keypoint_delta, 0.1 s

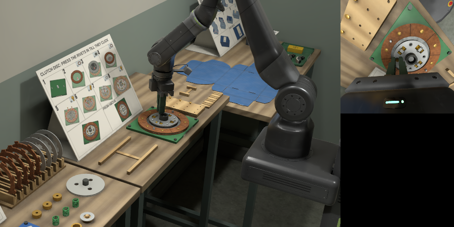R 31 893 1799, 0 100 0, 33 0 -94, 8. Base. Camera 939, 3 45 89, 100 -7 0

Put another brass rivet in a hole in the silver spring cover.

R500507500497499510504499491 B500500500
